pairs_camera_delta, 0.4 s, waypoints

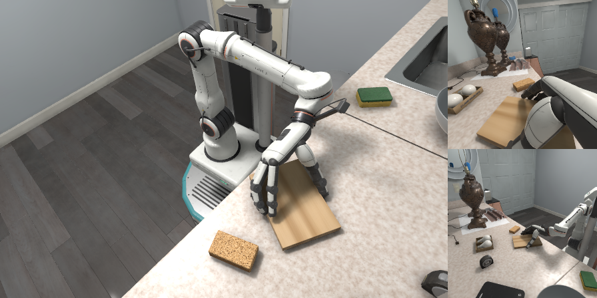R 180 128 704, 23 97 9, -94 25 -24, 135, tips 24 -14 175, 30 137 180, 6 148 177, -19 149 172, -40 151 143. Camera 671, -12 -63 -76

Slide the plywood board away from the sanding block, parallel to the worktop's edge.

position x=+20 y=-17 z=+12 rotation rx=-1.7 ry=-9.8 rz=-13.3 grip=-18 thumb thumb_x=-2 thumb_y=+16 thumb_z=+4 index index_x=+0 index_y=-2 index_z=+0 middle middle_x=+0 middle_y=-9 middle_z=+1 ring ring_x=+2 ring_y=-3 ring_z=+1 little little_x=+0 little_y=-4 little_z=+2
